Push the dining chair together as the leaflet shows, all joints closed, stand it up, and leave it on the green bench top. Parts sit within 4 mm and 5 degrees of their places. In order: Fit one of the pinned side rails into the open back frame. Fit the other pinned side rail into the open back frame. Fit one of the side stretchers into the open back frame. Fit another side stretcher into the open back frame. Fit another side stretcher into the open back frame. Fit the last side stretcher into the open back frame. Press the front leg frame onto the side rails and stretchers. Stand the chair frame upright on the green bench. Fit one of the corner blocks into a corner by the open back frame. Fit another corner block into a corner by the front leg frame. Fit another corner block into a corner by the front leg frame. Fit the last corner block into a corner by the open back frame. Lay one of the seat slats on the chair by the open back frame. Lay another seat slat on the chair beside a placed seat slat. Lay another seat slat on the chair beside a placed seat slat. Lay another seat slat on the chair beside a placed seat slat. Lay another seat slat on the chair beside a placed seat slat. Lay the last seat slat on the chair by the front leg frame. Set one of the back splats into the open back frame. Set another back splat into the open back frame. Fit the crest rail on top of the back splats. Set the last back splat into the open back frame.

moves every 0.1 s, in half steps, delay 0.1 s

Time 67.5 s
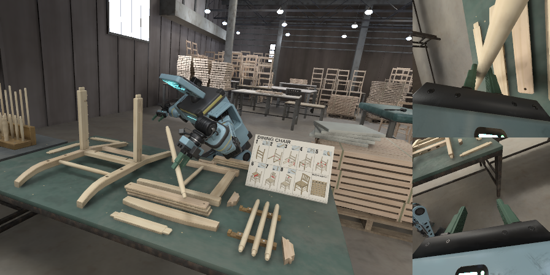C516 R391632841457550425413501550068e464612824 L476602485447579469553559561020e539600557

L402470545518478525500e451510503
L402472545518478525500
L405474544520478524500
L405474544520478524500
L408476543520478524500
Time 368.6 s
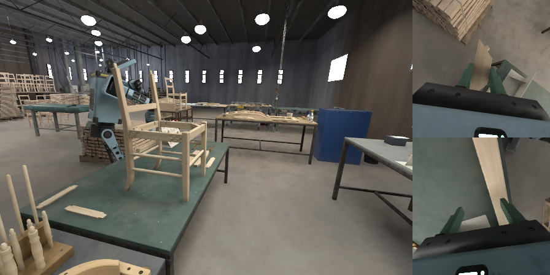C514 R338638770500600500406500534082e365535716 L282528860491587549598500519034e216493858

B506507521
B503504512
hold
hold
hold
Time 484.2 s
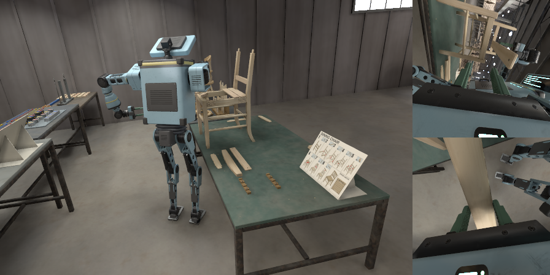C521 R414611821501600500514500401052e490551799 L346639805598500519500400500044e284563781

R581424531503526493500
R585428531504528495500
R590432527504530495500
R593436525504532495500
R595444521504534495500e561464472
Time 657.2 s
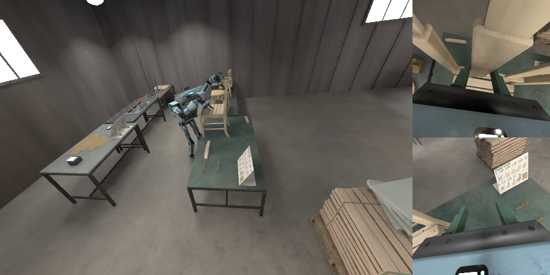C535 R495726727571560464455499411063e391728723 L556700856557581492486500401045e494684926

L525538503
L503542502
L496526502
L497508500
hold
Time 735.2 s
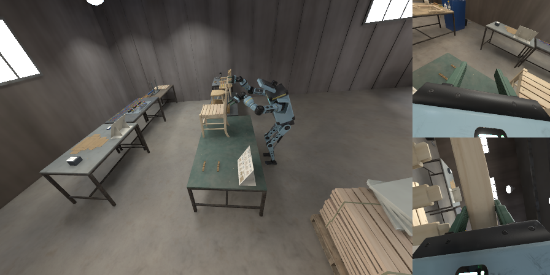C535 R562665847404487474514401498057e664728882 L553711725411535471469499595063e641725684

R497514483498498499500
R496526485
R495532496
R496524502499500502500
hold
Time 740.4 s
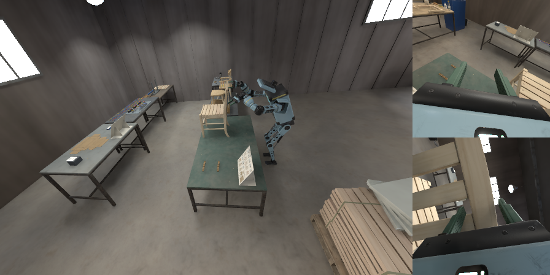C535 R569685847404488475513401498075e669745890 L553711725411535471469499595063e641725684

R570510519e542518548
R569510518
R561510518
R554508514
R531504508
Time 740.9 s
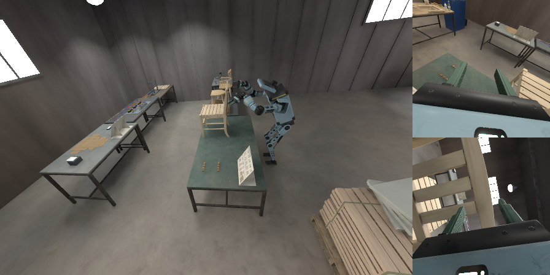C535 R587688852404488475513401498075e680750901 L553711725411535471469499595063e641725684

R509502501
hold
hold
hold
hold
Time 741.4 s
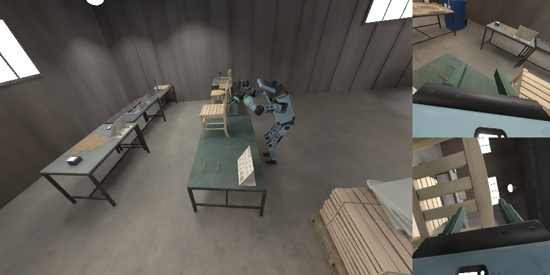C535 R588688852404488475513401498075e680750902 L553711725411535471469499595063e641725684

hold
R500500500
hold
hold
hold
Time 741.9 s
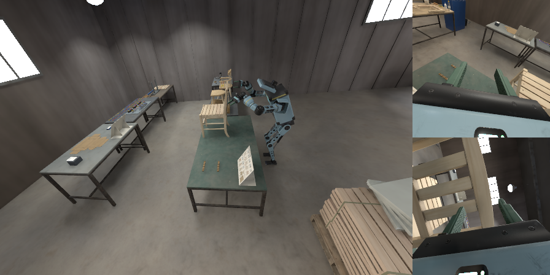C535 R588688852404488475513401498075e681750902 L553711725411535471469499595063e641725684

done
